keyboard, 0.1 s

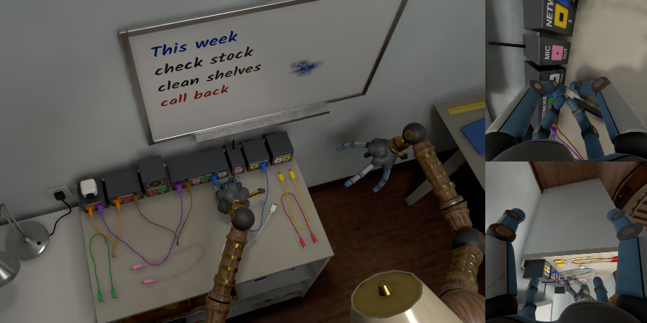R 532 1660 870, -50 86 -6, -52 -36 -77, 195, tips 0 -110 179, 109 0 179, 0 109 179, -109 0 179. L 8 1697 794, -20 66 73, 89 43 -15, 17, tips 0 23 178, 15 0 175, 0 -14 175, -18 -5 177. Base. Camera 1755, 4 88 47, 100 -4 0

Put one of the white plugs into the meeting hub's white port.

L> a3 f1 w8 l1 x4
